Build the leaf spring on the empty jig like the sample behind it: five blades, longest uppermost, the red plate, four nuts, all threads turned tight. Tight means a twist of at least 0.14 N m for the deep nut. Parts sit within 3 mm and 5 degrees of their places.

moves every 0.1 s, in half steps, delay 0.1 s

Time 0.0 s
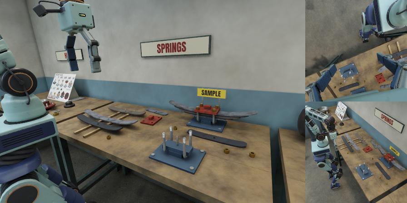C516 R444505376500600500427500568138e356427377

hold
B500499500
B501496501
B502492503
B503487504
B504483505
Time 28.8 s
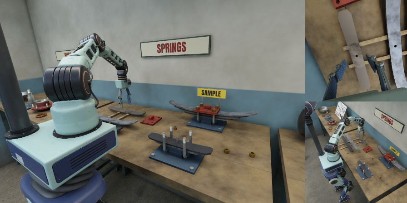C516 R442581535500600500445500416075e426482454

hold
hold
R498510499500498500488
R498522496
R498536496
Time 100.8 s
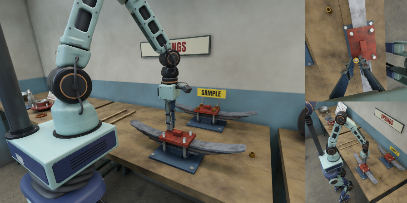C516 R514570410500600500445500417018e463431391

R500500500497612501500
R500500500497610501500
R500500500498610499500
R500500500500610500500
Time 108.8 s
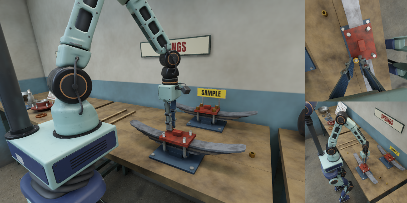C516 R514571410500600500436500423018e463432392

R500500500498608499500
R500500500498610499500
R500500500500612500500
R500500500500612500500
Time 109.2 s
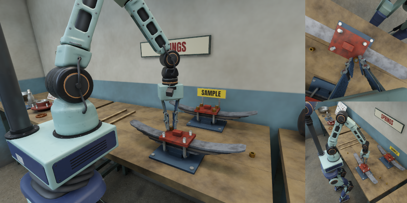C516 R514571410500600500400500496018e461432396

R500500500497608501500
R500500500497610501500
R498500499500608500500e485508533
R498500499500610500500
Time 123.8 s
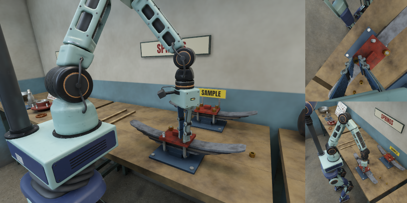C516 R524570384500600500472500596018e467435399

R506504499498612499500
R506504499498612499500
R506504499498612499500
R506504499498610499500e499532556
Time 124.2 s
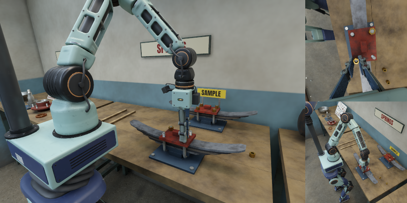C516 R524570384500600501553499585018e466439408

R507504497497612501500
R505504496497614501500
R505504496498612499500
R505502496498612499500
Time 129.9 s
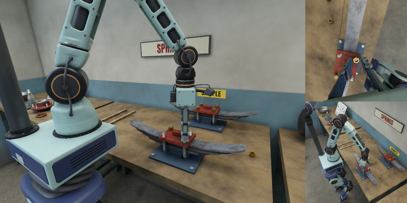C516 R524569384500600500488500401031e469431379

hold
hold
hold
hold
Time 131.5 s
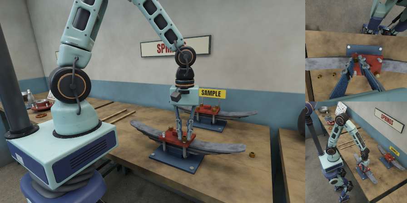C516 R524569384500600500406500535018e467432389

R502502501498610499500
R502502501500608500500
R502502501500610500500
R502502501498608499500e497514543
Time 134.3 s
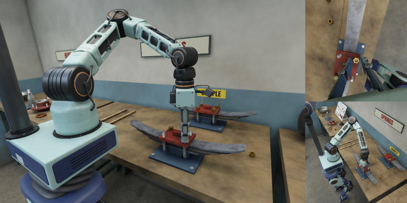C516 R524569384500600500488500401031e464463437

R500498500500430500500e499476483
R500500500500400500500
R500502500499392502500
R500500500500392500500
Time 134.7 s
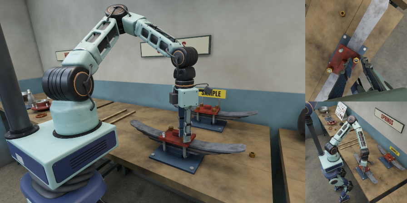C516 R524569384500600500523500403031e464458434

R500498500500392500500
R498498499500388500500e501462456
R500500500500390500500
R500500500500388500500
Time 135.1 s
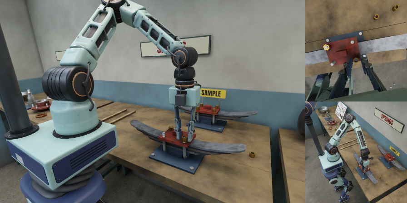C516 R524569384500600500592500460031e464449424

R500500500502390501500
R500500500502392501500
R500500500500390500500e503476457
R500500500500388500500
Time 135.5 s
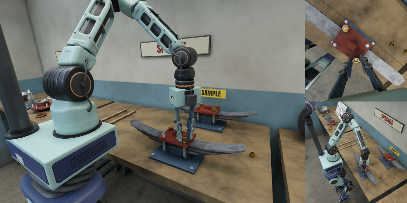C516 R524569384500600500591500542031e465441413

R500500500500390500500
R501498498500390500500
R498500499500392500500
R499500502502390501500
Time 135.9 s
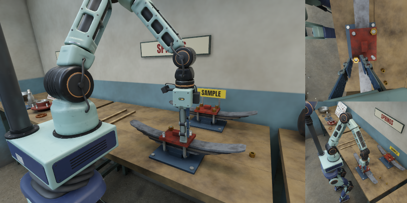C516 R524569384500600500529500596031e466436403

R500500500502390501500
R500500500500392500500e503492472
R500500500500392500500
R500500500500390500500
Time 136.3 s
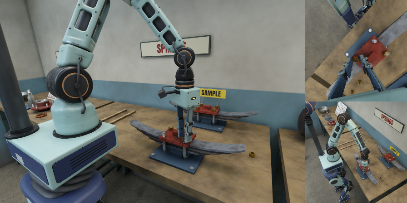C516 R524569384500600500457500590031e467434395

R501500498500388500500
R500500500502390501500
R501498503502392501500
R500500500500392500500
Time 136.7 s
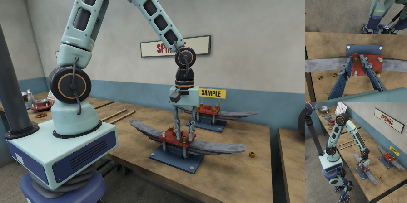C516 R524569384500600500402500518031e468432388

R498500499500392500500e502498482
R500500500502390501500
R500500500502388501500
R500500500501390498500
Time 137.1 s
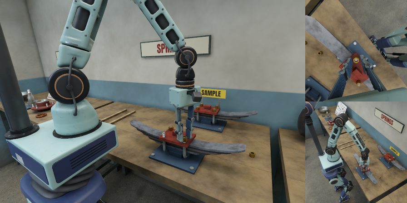C516 R524569384500600500420500440031e469432383

R500500500501390498500
R500500500500416500500
R500500500502460501500
hold
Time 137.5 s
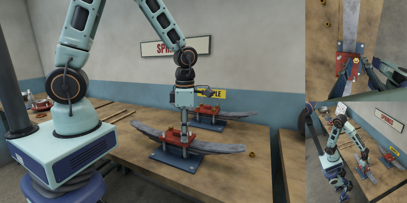C516 R524569384500600500484500401031e469431378

R500500500500500500500
hold
hold
R500500500500500500470
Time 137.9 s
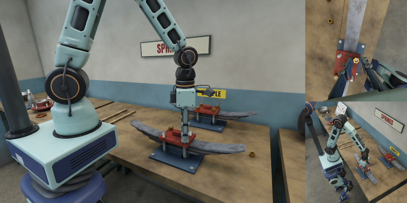C516 R524569384500600500489500401031e469431378

hold
hold
hold
hold
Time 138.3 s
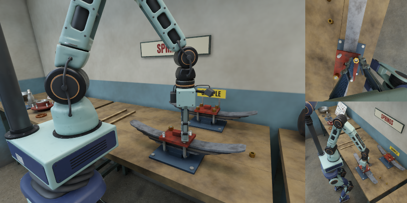C516 R524569384500600500489500401019e469431378

hold
R500500500500526500500
R499500502500570500500
R499500502500600500500
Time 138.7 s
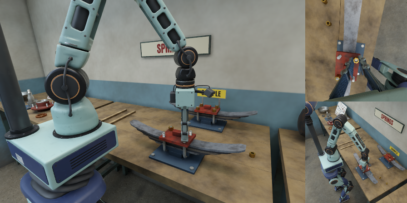C516 R524569384500600500474500404018e469431378

R499500502500608500500
R499500502499610502500
R499500502499610502500
R499500502497610501500
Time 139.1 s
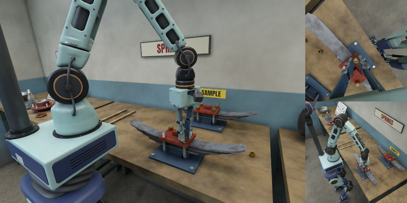C516 R524569383500600500412500453018e468431382

R501500503497610501500
R501500503500612500500
R501500503500610500500e497506531
R501500503500610500500
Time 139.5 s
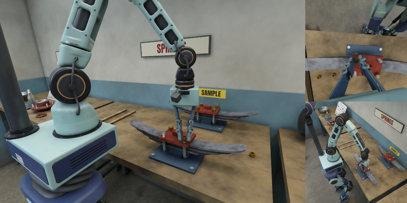C516 R524569384500600500406500535018e468432387

R502500501498610499500
R502500501498610499500
R502500501498610499500
R502500501498610499500
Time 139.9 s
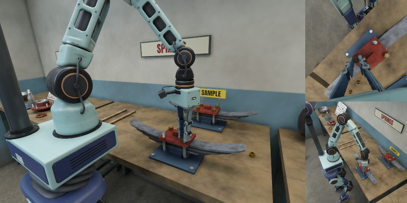C516 R524569384500600500464500593018e467434394

R502500501498608499500e495514542
R503500499498608499500
R503500499498610499500
R503500499498610499500
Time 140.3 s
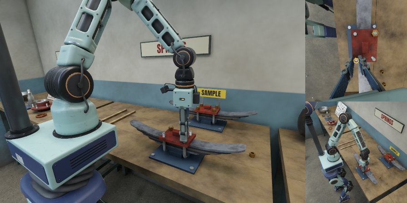C516 R524569384500600500545500590018e466436402

R503500499498608499500e495524551
R501500498498610499500
R501500498497610501500
R501500498497608501500
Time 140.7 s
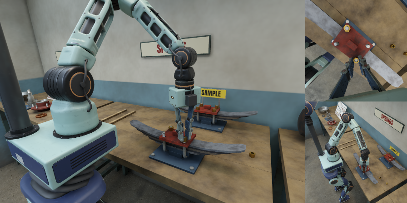C516 R524569384500600501596500527018e465441412

R501500498497610501500
R501500498498610499500e497540555
R501500498498610499500
R501500498497608501500
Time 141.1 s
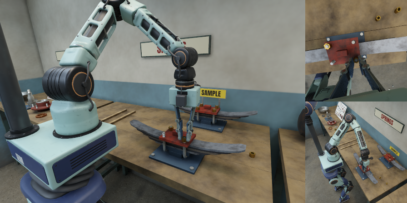C516 R524570384500600501584500446018e465448423

R498500499497608501500
R498500499498610499500
R498500499498612499500e500548542
R500500500499586502500
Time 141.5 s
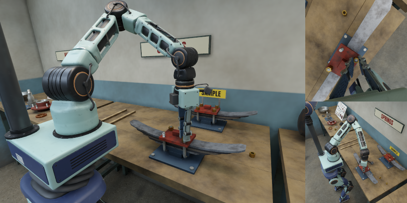C516 R524570384500600501517501401018e464457432

R500500500499542502500
hold
hold
R500500500500500500512
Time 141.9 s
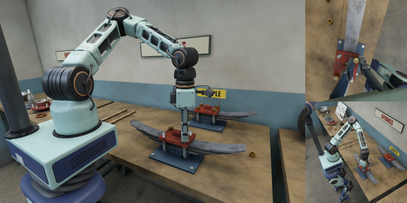C516 R524570384500600500488500401018e465462436

hold
hold
hold
R500500500500492500500
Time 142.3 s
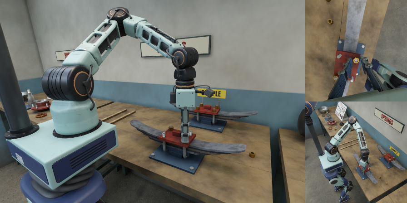C516 R524570384500600500488500401031e465462436

R500500500500452500500
R498500499500412500500
R498500499500394500500e497462467
R500500500500390500500
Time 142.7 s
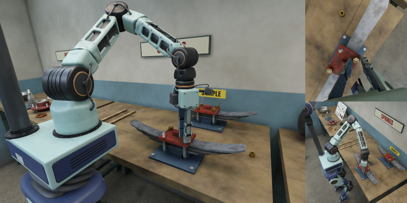C516 R524570384500600500533500405031e465457433

R500500500500390500500
R500500500500390500500
R500500500500390500500
R500500500500390500500e501468456
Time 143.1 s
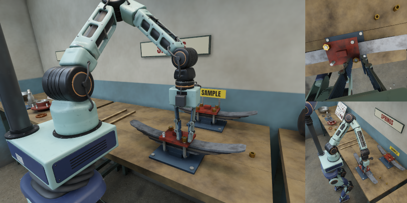C516 R524570384500600500592500461031e465448424

R500498500500390500500
R500498500500390500500
R500500500502390501500
R500500500502392501500
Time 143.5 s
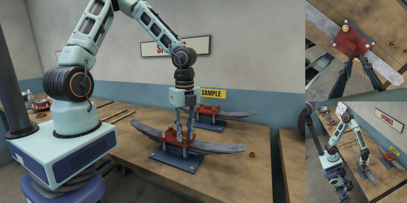C516 R524570384500600500590500543031e465441413

R500500500500392500500
R500500500500390500500e503484464
R500500500500390500500
R500500500500390500500
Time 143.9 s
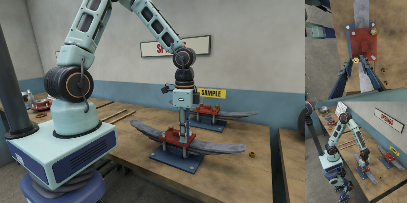C516 R524570384500600500529500596031e466437403

R500500500500392500500
R500500500502388501500
R500500500502388501500
R500498500500390500500
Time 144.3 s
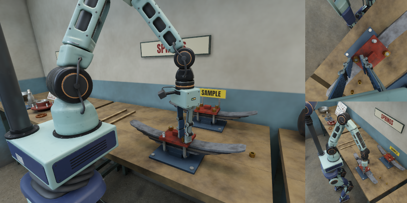C516 R524570384500600500448500585031e467434394

R499498502500390500500
R500500500500390500500
R501500498500390500500e504496482
R500500500502392501500
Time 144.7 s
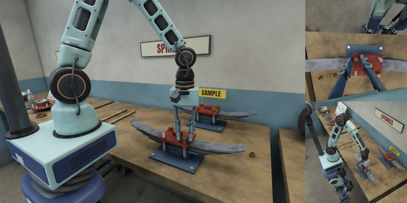C516 R524570384500600500404500528031e468432388

R499500502502392501500
R500500500500390500500
R498500499500392500500
R500500500502390501500
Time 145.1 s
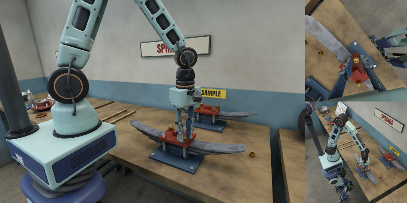C516 R524569384500600500420500440031e469432383

R500500500503390499500
R500500500503396499500
R500500500500438500500
R500500500500478500500
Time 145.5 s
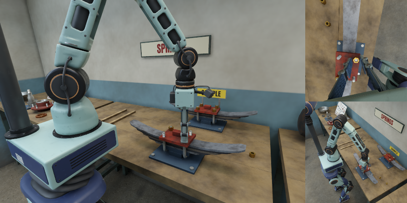C516 R524569384500600500485500401031e470431378

hold
R500500500
R500500500500502500470
hold
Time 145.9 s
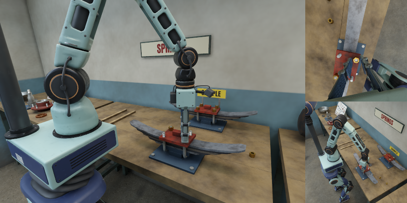C516 R524569384500600500489500401031e470431377

R500500500
hold
hold
hold
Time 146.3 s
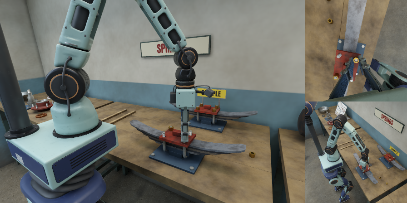C516 R524569384500600500488500401019e470431377

R500500500500508500500
R500500500500546500500
R500500500498588499500
R500500500498606499500
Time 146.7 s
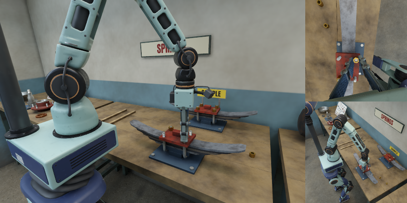C516 R524570384500600500464500407018e470431378

R500500500500608500500
R500500500499610502500
R500500500499610502500
R500500500498608499500
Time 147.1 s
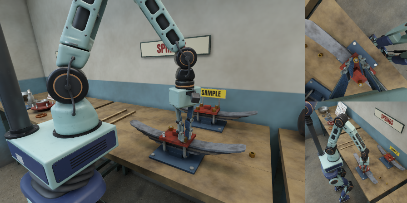C516 R524570384500600500407500463018e469431382

R500500500497610501500
R500500500499610502500
R500500500500608500500e496506533
R500500500500610500500
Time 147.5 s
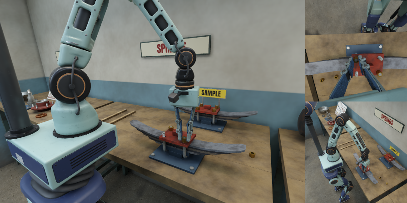C516 R524570384500600500406500535018e468432387

R500500500499610502500
R500500500498610499500
R500500500498610499500
R500502500500610500500
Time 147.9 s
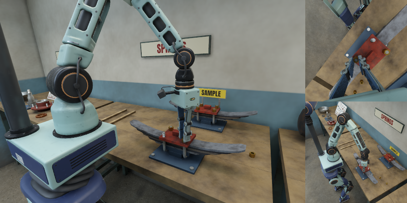C516 R524570384500600500474500596018e467433394

R500502500499608502500
R500502500499610502500
R500502500498612499500e494520548
R500502500498610499500
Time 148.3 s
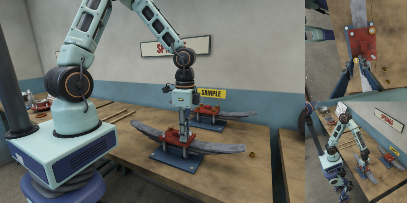C516 R524570384500600501553500584018e467436402

R500502500498610499500
R500502500497608501500
R500502500499608502500
R500502500500610500500e497534555
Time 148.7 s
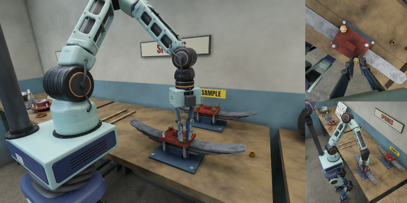C516 R524570384500600500599500516018e466441412

R500502500498608499500
R500502500497610501500
R500502500497610501500
R500502500498610499500
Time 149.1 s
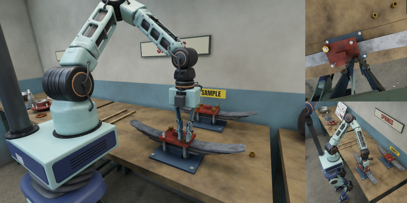C516 R524570384500600500578500438018e465448423

R500502500498610499500
R500502500500608500500
R500500500500602500500e501544540
R500500500500564500500
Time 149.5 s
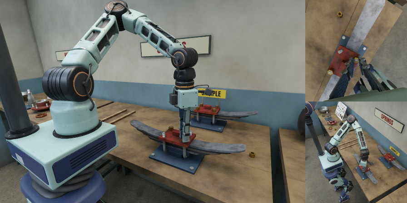C516 R524570384500600501507501400018e465456432

hold
hold
hold
R500500500500500500512
hold
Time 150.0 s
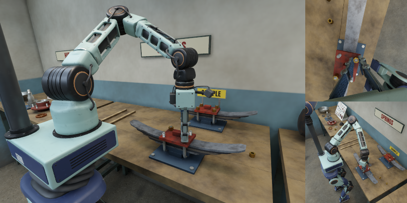C516 R524570384500600501489501401018e465460435

hold
hold
R500500500497476501500
R500500500499430502500
